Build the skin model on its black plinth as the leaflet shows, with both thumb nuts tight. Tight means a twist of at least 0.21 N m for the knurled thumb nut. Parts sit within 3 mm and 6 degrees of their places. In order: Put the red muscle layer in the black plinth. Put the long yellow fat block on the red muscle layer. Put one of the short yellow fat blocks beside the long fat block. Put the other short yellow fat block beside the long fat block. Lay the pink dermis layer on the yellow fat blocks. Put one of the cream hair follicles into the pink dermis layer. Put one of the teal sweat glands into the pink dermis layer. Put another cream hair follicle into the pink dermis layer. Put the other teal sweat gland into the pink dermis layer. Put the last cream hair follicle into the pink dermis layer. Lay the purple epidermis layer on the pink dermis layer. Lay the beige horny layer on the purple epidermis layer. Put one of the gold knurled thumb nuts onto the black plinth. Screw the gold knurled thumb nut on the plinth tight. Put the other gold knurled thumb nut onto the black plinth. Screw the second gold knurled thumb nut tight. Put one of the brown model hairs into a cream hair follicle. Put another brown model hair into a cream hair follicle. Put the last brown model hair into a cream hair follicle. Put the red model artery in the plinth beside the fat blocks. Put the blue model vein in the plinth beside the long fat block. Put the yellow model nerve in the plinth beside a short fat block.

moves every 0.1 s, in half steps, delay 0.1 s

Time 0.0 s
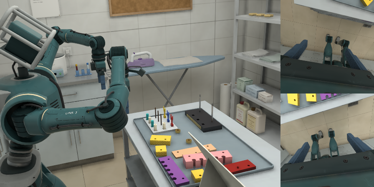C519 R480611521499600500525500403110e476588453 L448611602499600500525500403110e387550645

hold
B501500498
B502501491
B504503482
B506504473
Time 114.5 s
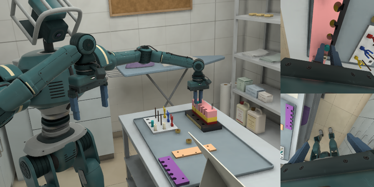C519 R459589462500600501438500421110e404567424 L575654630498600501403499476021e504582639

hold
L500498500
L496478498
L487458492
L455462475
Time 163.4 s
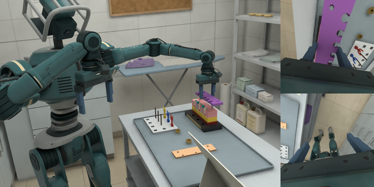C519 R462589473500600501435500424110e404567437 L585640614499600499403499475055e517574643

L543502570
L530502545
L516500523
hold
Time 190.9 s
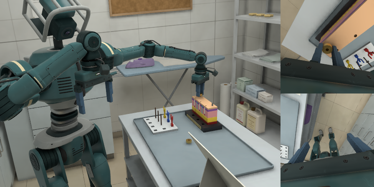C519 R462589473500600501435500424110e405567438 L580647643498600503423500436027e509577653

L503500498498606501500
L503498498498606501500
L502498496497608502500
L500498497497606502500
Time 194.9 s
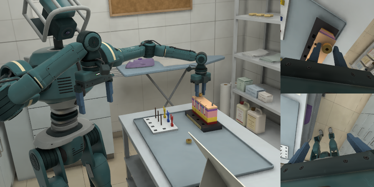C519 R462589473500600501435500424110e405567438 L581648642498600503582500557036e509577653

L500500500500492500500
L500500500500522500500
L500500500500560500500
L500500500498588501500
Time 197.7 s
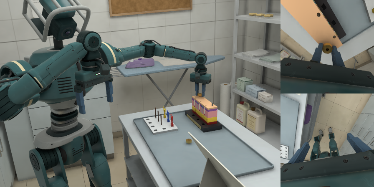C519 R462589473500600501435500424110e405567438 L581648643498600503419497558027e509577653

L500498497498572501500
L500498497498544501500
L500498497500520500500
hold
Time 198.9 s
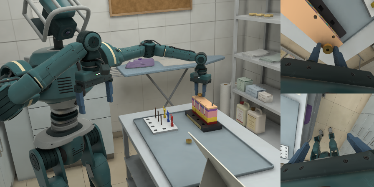C519 R462589473500600501435500424110e405567438 L581648642498600502419497559036e509577653

L500502500500390497500
L500500500500388497500
L500500500502390499500
L500500500502390499500
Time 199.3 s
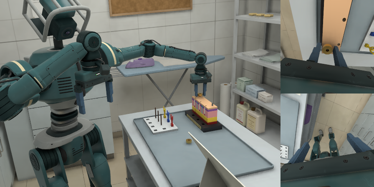C519 R462589473500600501435500424110e405567438 L581648642499600502402499479036e509577653

L500500500502388499500
L500500500500388497500
L500500500500388497500
L500500500502390499500
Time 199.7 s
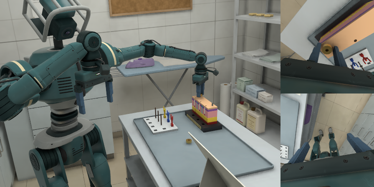C519 R462589473500600501435500424110e405567438 L581648642499600502450501414036e509577653

L500500500502390499500
L500500500502388499500
L500500500500388497500
L500500500500388497500
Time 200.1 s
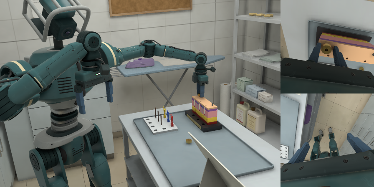C519 R462589473500600501435500424110e405567438 L581648642499600503530503405036e509577653

L498500501502388499500
L501500502502388499500
L500500500500390497500
L500500500500388497500
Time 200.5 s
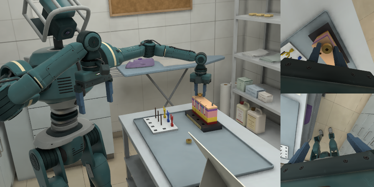C519 R462589473500600501435500424110e405567438 L581648642498600503591503458036e509577653

L500498500502390499500
L500500500502390499500
L500502500502394499500
L500500500502424499500
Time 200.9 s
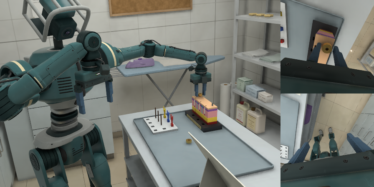C519 R462589473500600501435500424110e405567438 L581648642498600503592501540036e509577653

L500500500502460499488
L500500500500494500500
L500500500500522500500
L500500500500560500500
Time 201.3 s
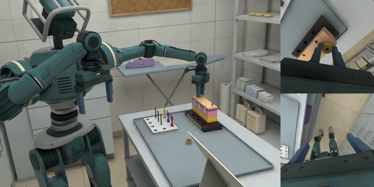C519 R462589473500600501435500424110e405567438 L581648642498600503572500569027e509577653

L500500500498594501500
L500500500498608501497
L500500500498612501497
L503500500500612503497
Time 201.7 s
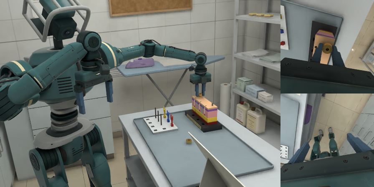C519 R462589473500600501435500424110e405567438 L581648642499600503599501515027e509576653

L503500500500612503497
L503500500500610503500
L503500500498612501500
L503498500498612501500
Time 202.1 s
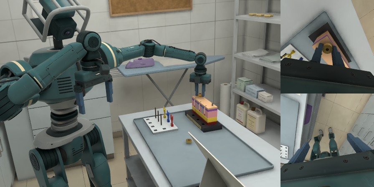C519 R462589473500600501435500424110e405567438 L580648642499600503577503437027e509576653

L503498500500612503500
L504498499500610503500
L503498498498610501500
L503498498498610501500
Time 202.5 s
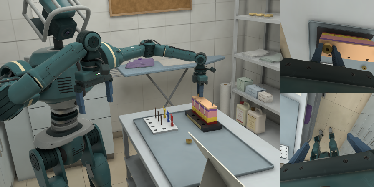C519 R462589473500600501435500424110e405567438 L580648642498600503505503400027e509576653

L503498498498612501500
L503498498498612501497
L503498498498612501497
L503498498497612502497
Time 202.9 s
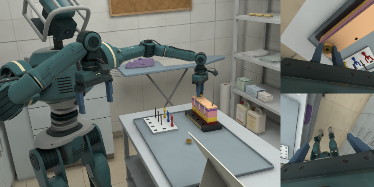C519 R462589473500600501435500424110e405567438 L580648643498600503430501429027e509576653

L502498496497612502500
L502498496498610501500
L502498496498610501500
L502498496497612502497
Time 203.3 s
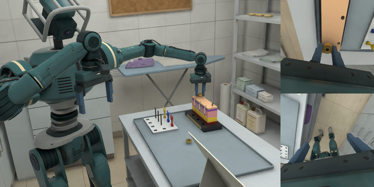C519 R462589473500600501435500424110e405567438 L580648643499600503400498504027e509576653

L500498497498612504500
L500498497500612503500
L500498497498606501500
L500498497498578501500
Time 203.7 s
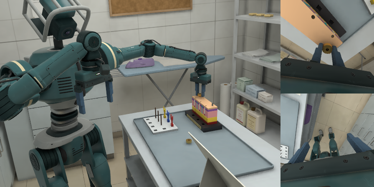C519 R462589473500600501435500424110e405567438 L581648643498600503437497578027e509576653

L500498497498544501500
L500498497498520501500
hold
L500498497500500500500
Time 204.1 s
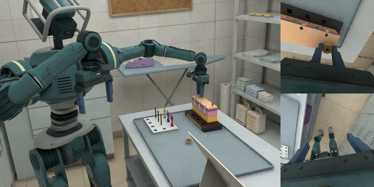C519 R462589473500600501435500424110e405567438 L581648642498600502472497596027e509576653

L500498497500500500497
L500498497500498500509
L500498497500486500500
L500500500502470499500
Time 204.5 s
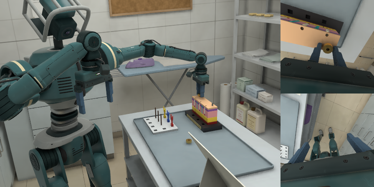C519 R462589473500600501435500424110e405567438 L581648642498600502471497596036e509577653

L500502503502436499500
L500502503502406499500
L500500500502392499500
L499500498502390499500
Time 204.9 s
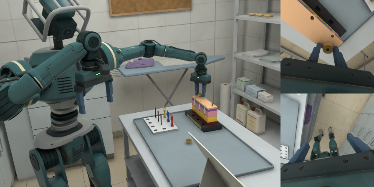C519 R462589473500600501435500424110e405567438 L581648642498600503426497567036e509577653

L500500500502390499500
L500500500502388499500
L500500500502388499500
L500500500502390499500
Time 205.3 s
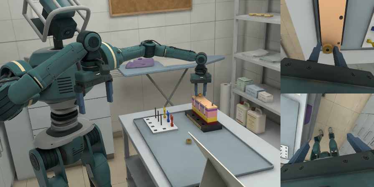C519 R462589473500600501435500424110e405567438 L581648642498600503400498490036e509577653

L500500500502388499500
L500500500503390498500
L500500500503388498500
L500500500500390497500
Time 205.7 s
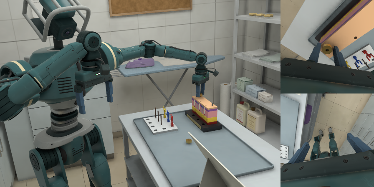C519 R462589473500600501435500424110e405567438 L581648642498600503441501419036e510577653

L500500500500390497500
L498500501502390499500
L500500500502388499500
L500500500502388499500
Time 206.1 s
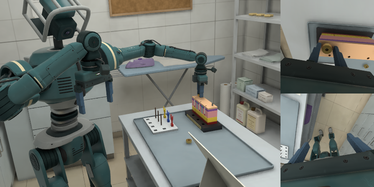C519 R462589473500600501435500424110e405567438 L581648642498600502520503402036e509577653

L500500500502390499500
L500500500502390499500
L500500500503390498500
L500500500502388496500
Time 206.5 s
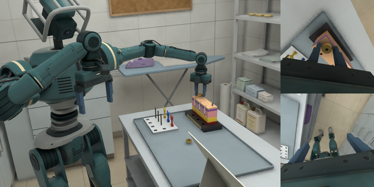C519 R462589473500600501435500424110e405567438 L581648642498600502580503440036e510577653

L500500500502390496500
L500500500502388499500
L500500500502390499500
L500500500502394499500
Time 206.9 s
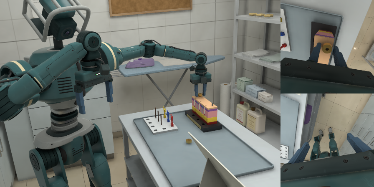C519 R462589473500600501435500424110e405567438 L581648642498600502596501530036e509577653

L500500500500422497500
L500500500500456497488
L500500500500492500500
L500500500498524501500
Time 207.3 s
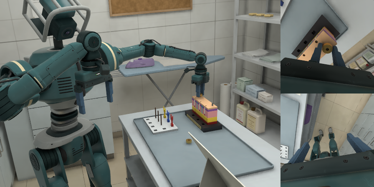C519 R462589473500600501435500424110e405567438 L581648642499600502571499571027e509576653

L500500500498562501500
L500500500498594501500
L500500500500610503500
L500500500500612503500
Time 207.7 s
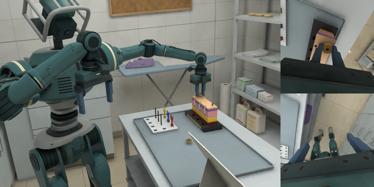C519 R462589473500600501435500424110e405567438 L581648642499600502597501525027e509576653

L502500499498610501500
L502500499497612502500
L503500500498612504500
L503500500500610503500
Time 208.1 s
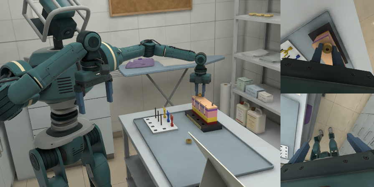C519 R462589473500600501435500424110e405567438 L580648642498600502584503445027e509576653

L503500500498610501500
L503500500498612501500
L502500499498614501500
L503500498498612501500
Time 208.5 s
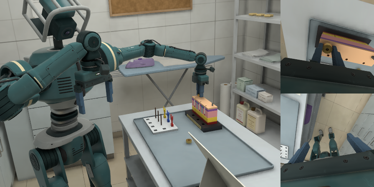C519 R462589473500600501435500424110e405567438 L580648642498600502516503401027e509576653

L503500498497612502500
L503500498497610502500
L503500498498612501500
L503500498498612501500
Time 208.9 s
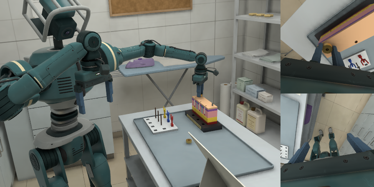C519 R462589473500600501435500424110e405567438 L580648643497600503438501422027e509577653

L503500498497610502500
L502500496497612502500
L502500496497612502500
L502498496497610502500
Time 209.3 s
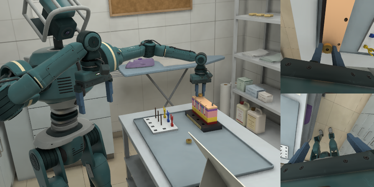C519 R462589473500600501435500424110e405567438 L580648643498600503401498484027e509577653

L500498497497612502500
L500498497497612502500
L500498497497610502500
L500498497498606501500
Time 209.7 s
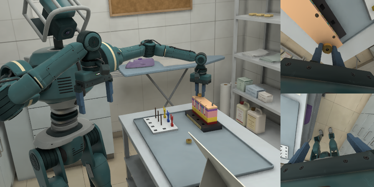C519 R462589473500600501435500424110e405567438 L581648643498600503429497570027e509576653

L500498497498578501500
L500498497498544501500
L500498497500520500500
L500498497500506500500
